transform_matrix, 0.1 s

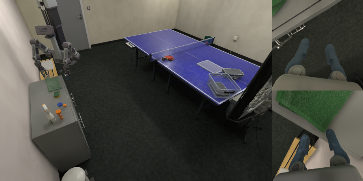R 311 -158 83, -1 17 -98, 100 3 0, 36. L 299 197 83, 1 -18 -98, -100 -3 0, 36. Base. Camera 1617 1478 1227, -74 -18 -65, -24 97 1
right matrix: -0.033 0.999 -0.009 0.311 0.984 0.034 0.174 -0.158 0.174 -0.004 -0.985 0.083; gripper: 0.036
left matrix: 0.031 -0.999 0.009 0.299 -0.983 -0.033 -0.180 0.197 0.180 -0.003 -0.984 0.083; gripper: 0.036
base: 0.000 0.000 0.000

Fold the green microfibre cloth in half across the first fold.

right matrix: -0.033 0.999 -0.007 0.312 0.984 0.033 0.175 -0.158 0.175 -0.002 -0.985 0.083
left matrix: 0.031 -0.999 0.008 0.300 -0.983 -0.032 -0.178 0.197 0.178 -0.003 -0.984 0.083
base: -0.005 -0.032 0.097
